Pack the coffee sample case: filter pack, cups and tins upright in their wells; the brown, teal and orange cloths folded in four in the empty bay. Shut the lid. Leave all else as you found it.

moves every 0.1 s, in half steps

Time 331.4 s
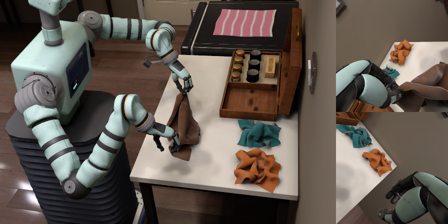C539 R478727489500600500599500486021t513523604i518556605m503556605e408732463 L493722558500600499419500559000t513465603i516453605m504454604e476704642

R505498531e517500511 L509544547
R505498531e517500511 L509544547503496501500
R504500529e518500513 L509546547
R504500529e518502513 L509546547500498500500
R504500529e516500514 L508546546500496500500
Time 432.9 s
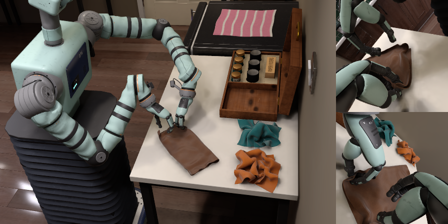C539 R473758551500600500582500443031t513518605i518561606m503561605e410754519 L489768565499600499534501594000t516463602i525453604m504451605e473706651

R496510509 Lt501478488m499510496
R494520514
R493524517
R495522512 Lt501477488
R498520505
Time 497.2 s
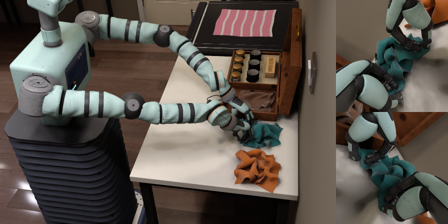C539 R545769536505600501598495520003t513532604i518547605m504549605e450705521 L548769561507600496412508546005t514465601i517451603m503445604e477699623

Lt502484493i500512496m501508498
L497496499498500496500i500511496m500506499
L499496498498500496500t501487494i499513495m500504499
L499498498498500496500t501486493i499514494m500505499
L499498498498500496500t501485493i499515494
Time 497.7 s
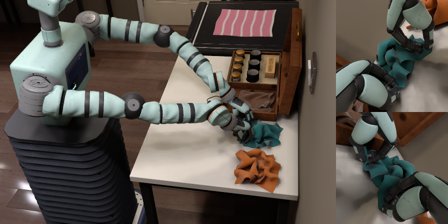C539 R545768536504600501598495520004t513532604i518547605m504549605e450705521 L549769560510599494412512546000t514461600i517451604m504453602e477699623

L500498500498500496500i499516493m500505499
L500498500500500496500t502484492
L499498498498500496500i500517493m500505499
hold
Lt503483491i501518492
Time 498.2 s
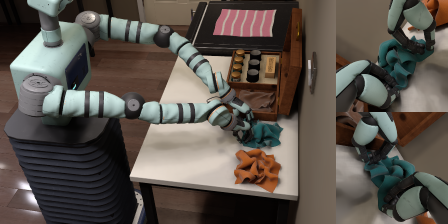C539 R545768536504600501598495520003t513532604i518547605m504549605e450705521 L550769560513599492412515546000t514459600i520452604m503455603e477700624

Lm500505498
Lt502484492
Li496516492m501506497
hold
Li496517492
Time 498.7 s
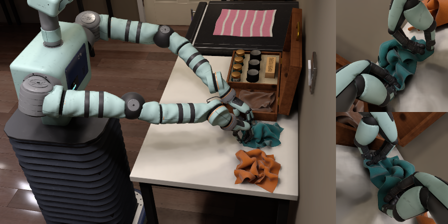C539 R545768536504600501598495520003t513532604i518547605m504549605e450705521 L550769560513599492412515546000t513455598i519453604m504454604e477700624

Li497518492
Li497518492
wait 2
Ri500501501 Li497518491
Rt500497501i500502501m500501501 Lt503486492m500507497
hold
Rt500496501i500502500
Ri500503500
Rt500495501m499501500
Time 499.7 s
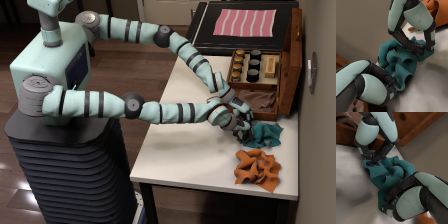C539 R545768536505600501598495520004t513532604i518549605m504549605e450705521 L550769560513599492412515546000t512455599i519453605m503454604e477700624

Ri499502500
Rt500495501
Rt500494502i500500501
Ri500499500
hold
R490498498499500503500e498510492
R490494498t500493501i500501500e497512486
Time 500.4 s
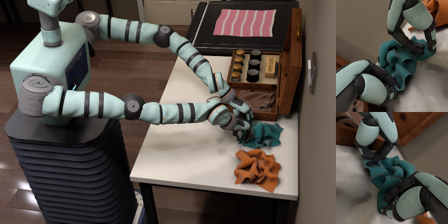C539 R544768536503600501598497520008t513529605i517549605m503550605e450706520 L550769560513599492412515546000t512455599i519453605m503454604e477700624

R492488497499500503500e500504491
R495482498t500494500i500503500m501503500e502494499
R494482501501500502500t500499500e501496497
R493482499t500500499i500504500m500504500
R492484497i500504500m500503500
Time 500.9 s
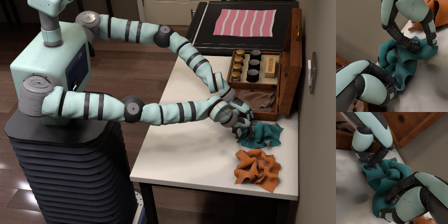C539 R544765536502600500598498520017t513524605i517553605m504553605e450706518 L550769560513599492412515546000t512455599i519453605m503455604e477700624

R492488497498500501500t500499499i500504500m500504500
R495490498t500497500i500504500m500504500
R494488501t500496500i500504500m500504500
R493490499
hold
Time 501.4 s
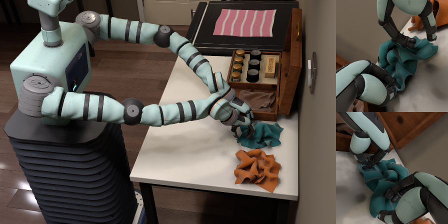C539 R544763535501600500598499520025t512521604i517558605m504558605e450707516 L550769560513599492412515546000t512455599i519453605m503455604e477700624

hold
hold
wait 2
R496498500502504495500
R496500502503506489500
R499504503503508483500
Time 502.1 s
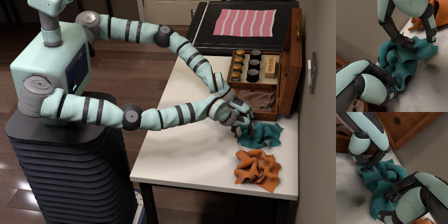C539 R545764536507600501598493517026t512520604i517559605m504559605e449711513 L550769560513599492412515546000t512455599i519453605m503455604e477700624

R502508504503508480500
R501508506503506485500
R497508504502504490500
R496510502
R497510499
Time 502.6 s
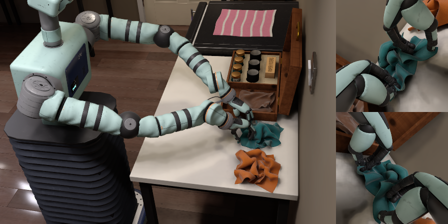C539 R546767537517599502598483512026t512520604i517559605m504559605e446717511 L550769560513599492412515546000t512455599i519453605m503455604e477700624

R495508498
R490504498
R483502497
R479502495
R476502492
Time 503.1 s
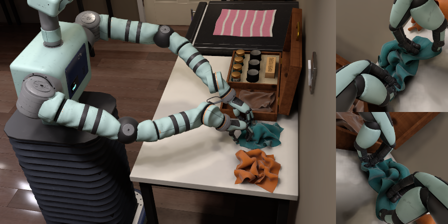C539 R543768536517599502598483512023t513523604i517559605m504559605e444720508 L550769560513599492412515546000t512455599i519453605m503454604e477700624

R473502491t500496501
R473500491t500495501
R476500492t500494501
R476502492t500494501
R474502493t500493501
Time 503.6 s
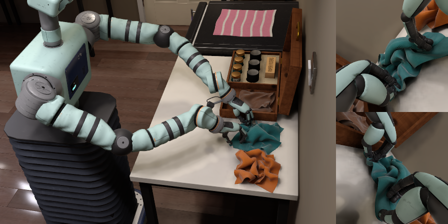C539 R537768534517598502598483512024t513522604i517559605m504559605e439727502 L550769560513599492412515546000t512455599i519453605m503454604e477700624

R474502493
R476500492t500493502
R483496493
R489490497
R495486498
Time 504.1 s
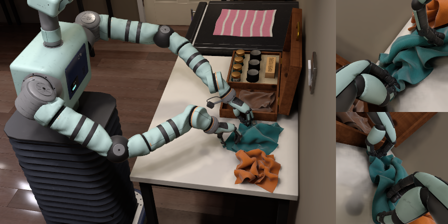C539 R533767533517599502598483512030t513516606i517559605m504559605e436731498 L550769560513599492412515546000t512455599i519453605m503455604e477700624

R497484499t500500499
R498484501t500503499
R498488501t500504499
hold
R497496499
hold
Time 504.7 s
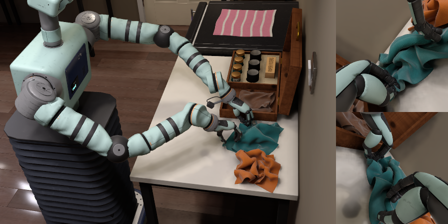C539 R533764533517599502598483512027t513519605i517559605m504559605e436731498 L550769560513599492412515546000t512455599i519453605m503454604e477700624

hold
R496498500501502502500
R491498500500504504500t500499500i500501500m500501500
R486498503498506505500
R482498505499508507500i500502500m500502500
R481500503500510509500t500499500
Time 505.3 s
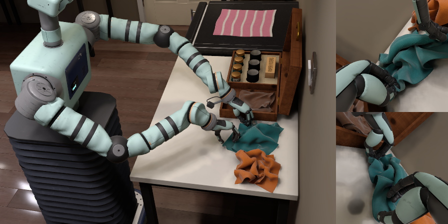C539 R530764534513599501599487508029t513518605i517560605m503560605e435732499 L550769560513599492412515546000t512455599i519453605m503454604e477700624

R481500503500510509500t500499500m500502500
R483502502499510507500e503496501
R487504502499508507500e505492497
R494506501e507490496
R497508499499500503500e507490496
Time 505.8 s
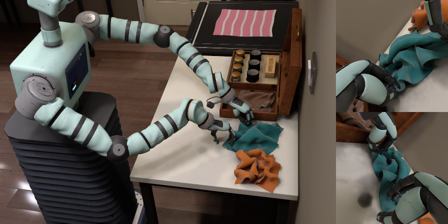C539 R527766534506600500600494500031t513518605i517561605m503562605e435731499 L550769560513599492412515546000t512455599i519453605m503454604e477700624

R500506500e507490501
R502506499501500502500
R502504499
R500502500
hold
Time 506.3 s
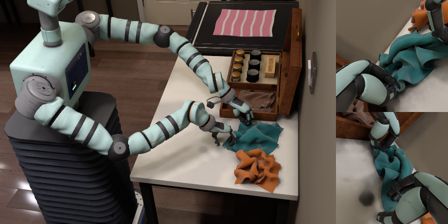C539 R527768534505600500600495501031t512518605i517561605m503562605e436730499 L550769560513599492412515546000t512455599i519453605m503454604e477700624

hold
R499494498
R500490500
R504492500
R506496499
R504502500
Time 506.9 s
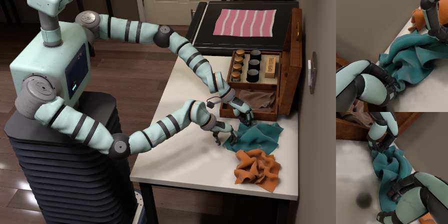C539 R528767534505600500600495501031t512518605i517561605m503562605e437729499 L550769560513599492412515546000t512455599i519453605m503454604e477700624

R500504500
R498502501
Rt500502500i500498500m500498500
R500500500t501505499m500499500
R500500500501500497500t501510498i500495499m500497499
R500500500500500496500t502519495i500490497m500495498
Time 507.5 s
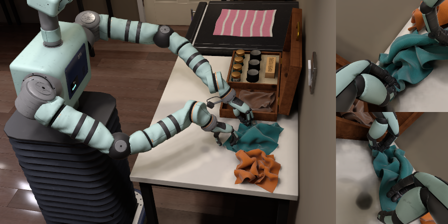C539 R529768534506600500600494501026t513521604i517559605m503560605e437729499 L550769560513599492412515546000t512455599i519453605m503454604e477700624

R502500499500500496500t502518495i500489497m500494498
R502498499500500496500t502521492i500486496m500492498
R500498500500500496500t502517492i500488496m500492498
R500498500500500496500t501514493i499489496m500493498
R500496500500500496500t502514493i499488496m500495499
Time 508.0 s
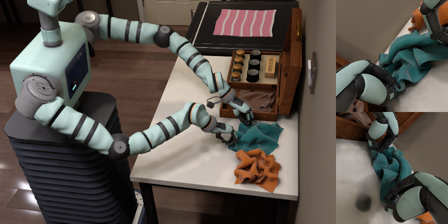C539 R530769534510600500600490501000t513539599i518549603m503550602e436730499 L550769560513599492412515546000t512455599i519453605m503454604e477700624

R500496500500500496500t502513494i499487495m500496499
R502498499500500496500t503514494i499486495m500495500
R502498499500500496500i499486494m500495499
R500496500t504514494i499485494m501494499
R501496502500500496500t505514493m501494498
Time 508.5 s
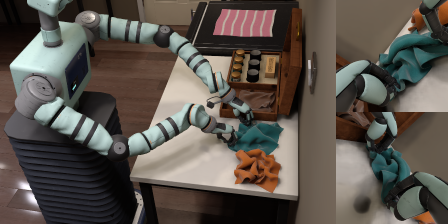C539 R531769534513599500599487501000t511542599i517545603m503548603e436731499 L550769560513599492412515546000t512455599i519453605m503454604e477700624

Rt504515492i499487495m501493498
R500496500t505516492i499486494m500493497
Rt505516491m500493497
Rt505516491i500488494m500492497
hold
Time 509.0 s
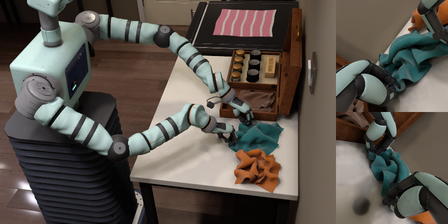C539 R531769534515599500599485501000t511545599i519539602m503547604e436731499 L550769560513599492412515546000t512455599i519453605m503454604e477700624

Rm501491496
R497498499t505515492
hold
Ri499491495
Rt505515491i499490495
R497494499 L496496502
R496490500501500502500 L496492502503500501500
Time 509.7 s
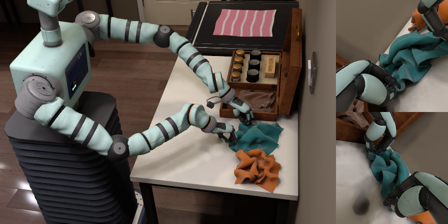C539 R531768534515599500599485501000t510545599i516540602m503547605e436731499 L550769560513599492412515546000t512455599i519453605m503454604e477700624

R495482498500500504500 L496482505504500503500
R492472497500500504500m501490495 L492472506503500505500
R487468497501502506500t506515491 L490468507504502507500
R486468494500502509500 L490466507504504507500
R486466494499502507500 L489466510504506507500
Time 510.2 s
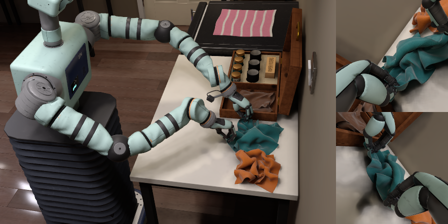C539 R529762533509600500600491500000t510545599i516539602m504548605e436730498 L549762561508600496412509547000t512455599i519453605m503455604e478695626

R486468494499504507500 L488468508504508507500
R486468494500504509500 L489466510503508505500e503478510
R486468494501504506500 L488466511503508505500i498519491
R486468494501502506500 L488468513504506507500
R486470494499502507500 L488470511503506505500
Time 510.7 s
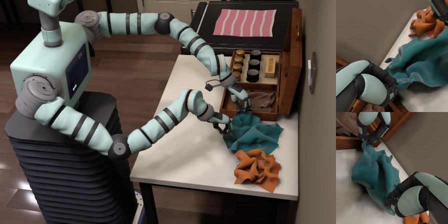C539 R525754531503600500600497497000t510545599i516539602m504548605e437728497 L547754564502600498416503554000t512455599i518453605m503455604e479689631

R487474493498502505500 L488474508502506504500m501507497
R491480496500502504500 L491480505502504504500
R494488496 L496486505502502504500
hold
R497496499
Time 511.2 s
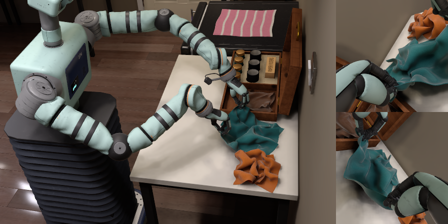C539 R523750530499600500600501495000t510545599i516539602m504548605e438727496 L545750566499600500418499557000t512455599i518453605m504455604e479686633

hold
hold
Lm500508496
hold
hold
hold
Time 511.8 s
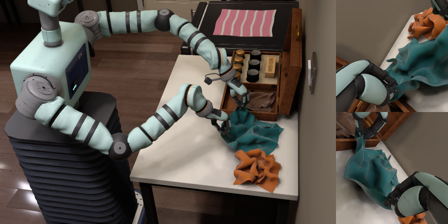C539 R524750530499600500600501495000t510545599i516539602m504548605e438727496 L545750566499600500418499557000t511455599i517453605m502455604e479686633

hold
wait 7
R494488501 L492488502
R491478500 L488478506
R487466497 L481466512502502499500
R485456497500498500500e506486490 L476456515
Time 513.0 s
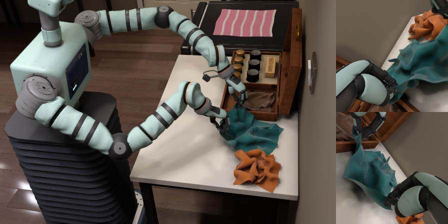C539 R522746530499600500600501495000t510545599i516539602m504548605e438727496 L543746567500600500418500557000t511455599i517453605m502455604e479683636

R483450497 L474450515500502500500
R483448497500498500500 L473448518
R483448497 L473448518498502501500
R483448497500498500500 L474448515499504503500
R483450497 L472450515e490464521
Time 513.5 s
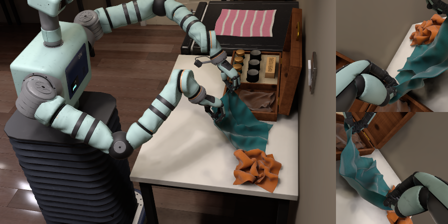C539 R518733529500600500600500498000t510545599i516539602m504548605e440723494 L537733572500600500419500559000t511455599i517453605m502455604e477674646

R484450495500498500500 L469450514e489464522
R483452493500494500500 L466452508500496500500
R482454491500490500500 L462454504500492500500
R483458489501488502500 L457456500501490502500
R485458488501488502500 L456458498501490502500
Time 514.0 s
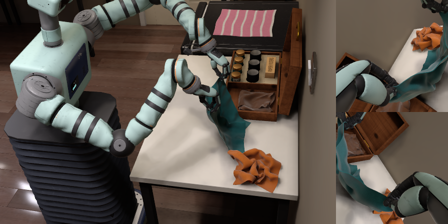C539 R514720527500600500600500505000t510545599i516539602m504548605e441719492 L527721574500600500417500555000t511455599i517453605m502455604e473664652

R485458488500490500500 L456458498500490500500
R483458489500490500500 L456458498500490500500
R483460489500488500500 L457460500501490502500
R485460488500488500500 L456460498501490502500
R484462486500490500500 L455460496501490502500
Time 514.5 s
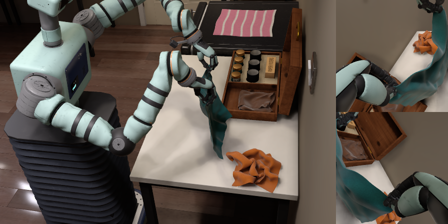C539 R510710524500600500599500515000t510545599i516539602m504548605e442715489 L516710574500600500412500547000t511455599i517453605m502455604e469655654

R481464485500490500500 L454462494501490502500
R480470483500486500500 L453468488502488499500
R482476482500484500500 L450474481502486499500
R483482484500482500500 L450482476501486502500
R483484484500482500500 L451486474501486502500
